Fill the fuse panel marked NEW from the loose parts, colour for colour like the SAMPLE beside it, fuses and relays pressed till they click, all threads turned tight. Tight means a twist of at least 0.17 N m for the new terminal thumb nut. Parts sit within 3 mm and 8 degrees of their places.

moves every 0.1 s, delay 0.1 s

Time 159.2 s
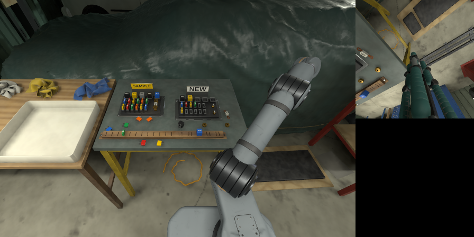C549 R620660396500600508599499511032e582580347 E500549

R446500530504521502500e462500508
R447500530504522503500
R447500529504522503500
R446500530504521503500
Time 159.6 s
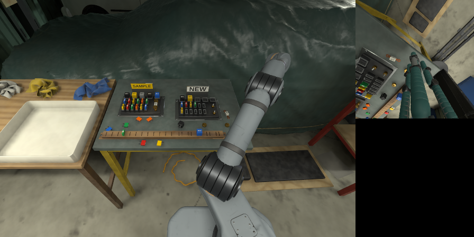C549 R597660409500599513598503479032e566580351 E500549

R446500530505521503500
R446500529505521504500
R446500529505521504500
R446500530504522504500
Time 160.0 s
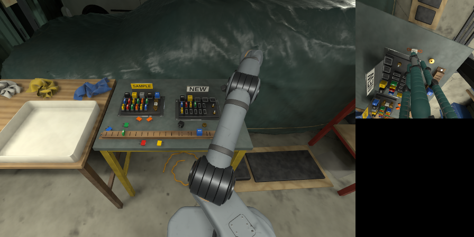C549 R573660422500598519586510450032e551582354 E500549

R446500530504521504500e468514510
R446501530505521505500e469518510
R448502529505520506500e473517510
R454507527504518505500
